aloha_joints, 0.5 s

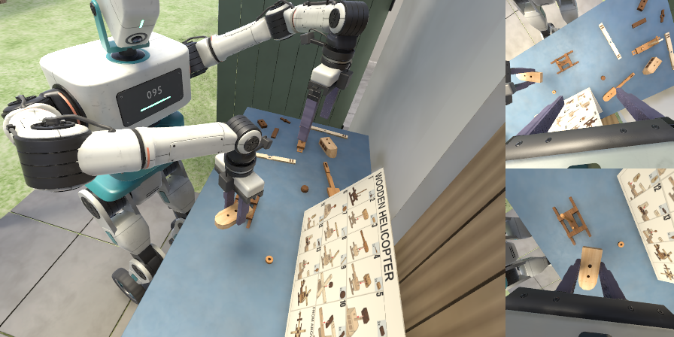R joints 113 16 -109 91 -68 78 -4, 454 -38 142, 0 0 -100, 96 -29 0, 43. L joints 124 30 -101 68 115 -107 39, 516 214 325, 0 0 -100, 0 100 0, 128. Torso joints 335. Base. Camera 691 -408 733, -35 63 -69, 82 57 11
[2.156, 0.526, -1.758, 1.192, 2.004, -1.860, 0.681, 1.00, 1.974, 0.278, -1.896, 1.591, -1.180, 1.366, -0.067, 0.34, 0.335, 0.000, 0.000, 0.000]

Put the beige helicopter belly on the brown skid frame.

[2.156, 0.527, -1.758, 1.192, 2.004, -1.860, 0.681, 1.00, 1.950, 0.052, -1.766, 1.470, -1.175, 1.443, -0.437, 0.26, 0.335, 0.000, 0.000, 0.000]
